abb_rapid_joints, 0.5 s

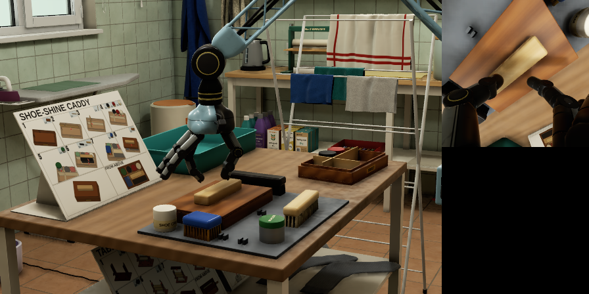R joints -6 39 17 95 -15 48 -18, 732 215 967, 0 -1 -100, 68 73 -1, 41, tips 0 -33 176, 30 124 157, 0 31 178, -30 125 157. Torso joints 517. Base. Camera -200 1604 1408, 53 -82 -22, -84 -54 -2
MoveAbsJ [-6.0,38.6,16.8,95.4,-14.9,48.2,-17.5], vmax, fine, tool0;
g_MoveTo 41.2;
Set_thumb [0.0,-33.3,175.8];
Set_index [30.3,124.4,156.5];
Set_middle [0.0,31.2,178.2];
Set_ring [-30.3,124.7,156.9];
Set_torso [517.1];
Set_base [0.0,0.0,0.0];

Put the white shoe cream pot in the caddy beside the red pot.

MoveAbsJ [-17.7,46.0,16.4,81.2,-15.0,54.7,-9.0], vmax, fine, tool0;
g_MoveTo 41.4;
Set_thumb [0.0,-32.8,176.0];
Set_index [30.3,124.5,156.4];
Set_middle [0.0,31.4,178.2];
Set_ring [-30.3,124.8,156.8];
Set_base [-0.1,0.0,0.0];
